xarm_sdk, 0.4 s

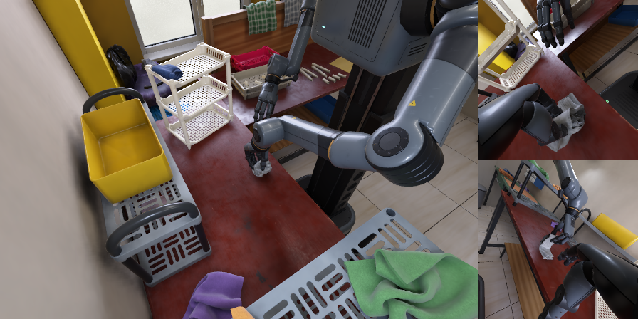R 197 -220 102, 19 16 -97, 74 62 25, 96, tips 17 -13 122, 29 107 123, 6 107 125, -18 107 121. L 350 -29 69, 0 24 -97, 1 97 24, 7, tips 17 -30 124, 24 -53 126, 6 -54 125, -13 -48 121. Base. Camera 666 444 743, -29 -59 -75, -88 47 -3
right.set_servo_cartesian([196.8, -219.5, 101.9, 165.3, -0.1, 129.7])
right.set_gripper_position(850)
right.move_thumb(16.9, -13.0, 121.8)
right.move_index(29.1, 106.7, 123.0)
right.move_middle(5.6, 107.3, 124.8)
right.move_ring(-18.0, 106.9, 121.2)
left.set_servo_cartesian([349.7, -28.9, 69.1, 166.1, -0.3, 179.6])
left.set_gripper_position(63)
left.move_thumb(16.7, -30.1, 124.0)
left.move_index(24.0, -53.2, 125.7)
left.move_middle(5.6, -54.4, 124.7)
left.move_ring(-12.6, -47.6, 120.9)
base.move(0.0, 0.0, 0.0)

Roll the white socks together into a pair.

right.set_servo_cartesian([196.9, -219.6, 101.8, 165.3, -0.2, 129.7])
right.move_thumb(16.6, -12.9, 121.7)
right.move_index(29.4, 106.5, 123.1)
right.move_middle(5.6, 107.5, 124.6)
right.move_ring(-18.2, 106.7, 121.2)
left.set_servo_cartesian([347.5, -43.6, 73.0, 150.8, -0.4, 176.5])
left.set_gripper_position(0)
left.move_thumb(18.6, -47.2, 119.0)
left.move_index(23.2, -42.2, 121.1)
left.move_middle(5.6, -49.6, 122.7)
left.move_ring(-12.4, -47.4, 120.8)
base.move(0.0, 0.1, 0.0)
